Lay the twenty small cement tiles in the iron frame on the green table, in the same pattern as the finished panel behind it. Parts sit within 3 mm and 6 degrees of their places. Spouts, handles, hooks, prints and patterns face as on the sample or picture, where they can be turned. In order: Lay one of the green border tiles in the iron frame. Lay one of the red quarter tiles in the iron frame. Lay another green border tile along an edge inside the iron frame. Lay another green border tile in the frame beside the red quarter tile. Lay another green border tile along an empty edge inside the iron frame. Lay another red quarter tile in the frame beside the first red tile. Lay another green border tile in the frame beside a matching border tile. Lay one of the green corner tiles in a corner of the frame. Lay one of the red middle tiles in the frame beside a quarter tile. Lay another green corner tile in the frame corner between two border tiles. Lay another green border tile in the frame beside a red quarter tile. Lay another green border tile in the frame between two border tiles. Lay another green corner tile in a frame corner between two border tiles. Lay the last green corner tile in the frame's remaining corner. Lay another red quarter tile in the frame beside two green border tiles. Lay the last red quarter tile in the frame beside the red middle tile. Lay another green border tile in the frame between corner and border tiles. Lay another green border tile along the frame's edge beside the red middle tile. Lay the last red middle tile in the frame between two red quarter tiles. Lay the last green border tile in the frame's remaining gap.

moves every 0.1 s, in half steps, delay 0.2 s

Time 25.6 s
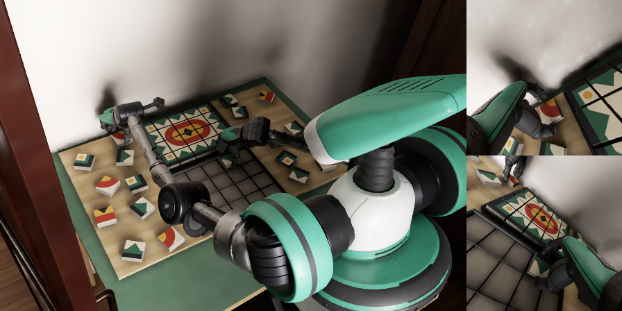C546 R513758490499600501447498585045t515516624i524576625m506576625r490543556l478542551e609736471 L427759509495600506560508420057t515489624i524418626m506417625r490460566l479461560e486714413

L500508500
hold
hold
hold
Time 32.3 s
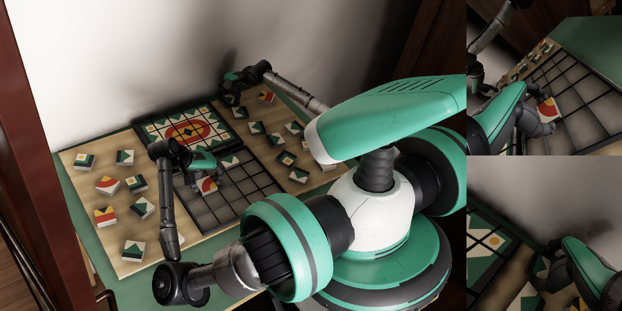C546 R513761563495600505445493583048t515513625i524576625m506576625r490540566l478539560e589707482 L496760465507600504416508447050t515487625i524422625m506421625r490458556l478458551e486740377

Rt502523496i499493499m500493498l501501497 Lr500503504l501502506
Ri499492499r500500497 Lm500499500r500501505
R498492501t501522496i499489498m499490497r500500497l501500498 L500494500l500500503
R500480500t501521496m499489497r500500497l501500498 L500482500t500499500r500500504l500500502
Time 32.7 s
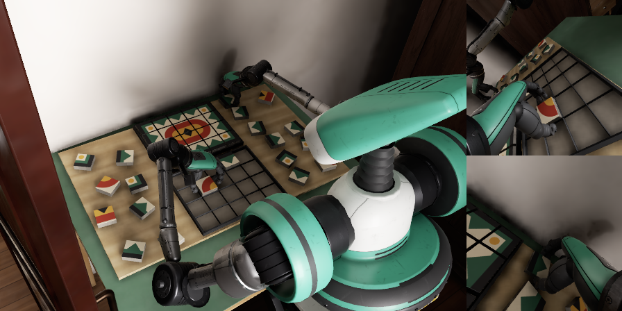C546 R513761563495600505445493583046t515516624i524576625m507576625r490540564l479540557e589707482 L496760465507600504416508447057t515490625i524417625m506418625r490460560l478460555e486740377

R501466497501500502500r500500497l500500498 L500472500r500500502l500500502
R502458495501498502500r500500497l500500498 L498466501500498500500r500500502l501501502
R504460479500490500500 L488468503500492500500r500500502
R510470452500480500500r500501497l500501498 L472476510500486500500
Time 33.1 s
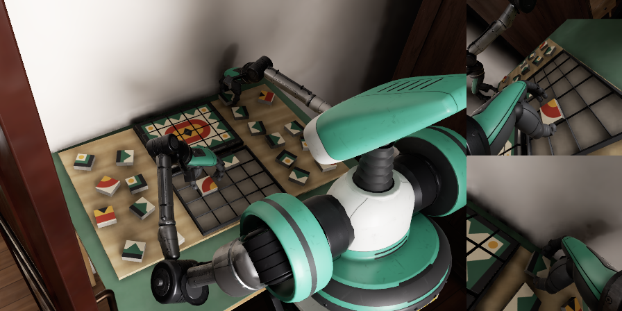C546 R513757563494600506445492583045t515516624i524575625m506575625r490540560l479540555e591708482 L496755465507600504416508446057t515489625i524417625m506418625r490460564l478460559e485739377

R517482421500468500500e579556508 L456486518499478503500
R522490398500458500500e588556502 L442492522499470503500
R523496384497452499500r500501499l500501498e582550494 L435496525498464501500
R523498380497450499500e574540491 L433498526498464501500
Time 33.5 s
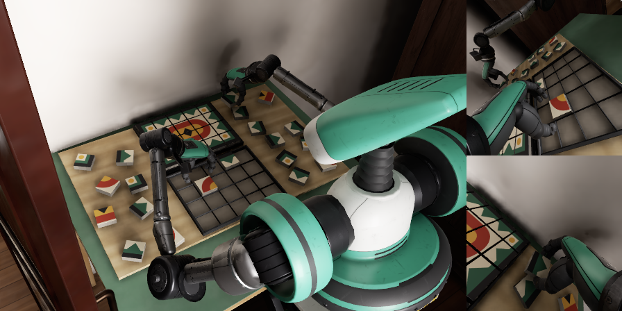C546 R515751551493600506431491572045t515516624i524575625m506575625r490540558l478541552e603716484 L489751468505600504424507436056t515489625i524417625m506418625r490460566l479461560e483737379

R523500378497450499500 L431500527499464503500
R523502378497450499500r500501499 L431500527499464503500
R523500380497448499500 L433500526499464503500
R523500380497448499500 L434498528499464503500
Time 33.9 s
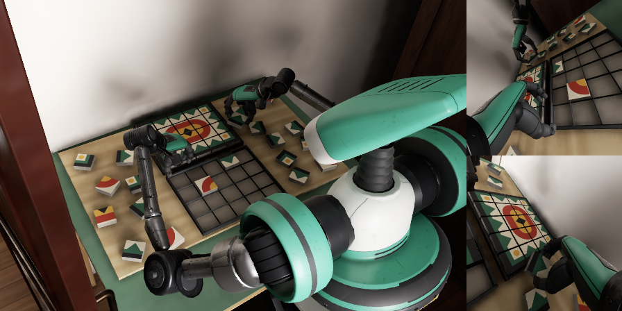C546 R521751524492600503410492542045t515516624i524575625m506575625r490541557l478541551e620726482 L473751474504600504444505417056t515489625i524417625m506418625r490460566l479461560e481735381

R523500380498450501500r499502499 L434500528499464503500
R523500380498450501500 L434500528499464503500
R523500378497450499500 L434500528499464503500
R523502378499450498500 L432500528500464500500
